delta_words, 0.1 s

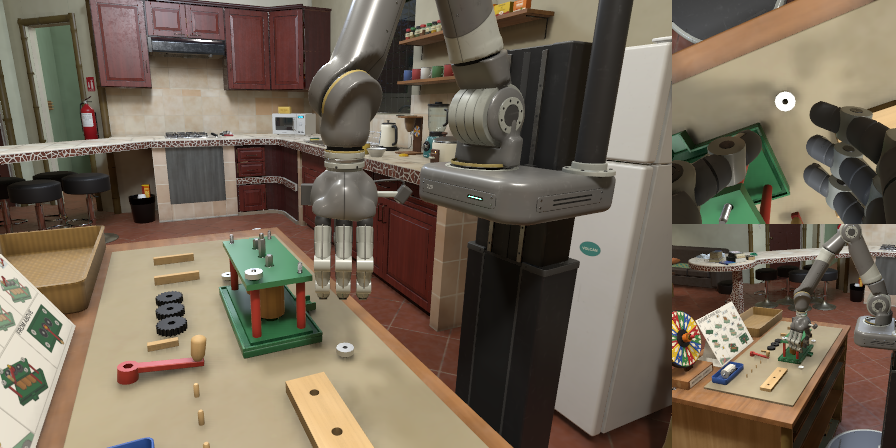R 12 262 631, 0 100 0, -1 0 -100, 38, tips 0 -31 176, 30 29 178, 0 30 178, -30 30 178. Base. Camera 412, 0 26 96, 100 0 0

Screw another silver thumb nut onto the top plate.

R right 4 down 47 ccw 9t500501500i500500500m500500500r500500500 B500500500
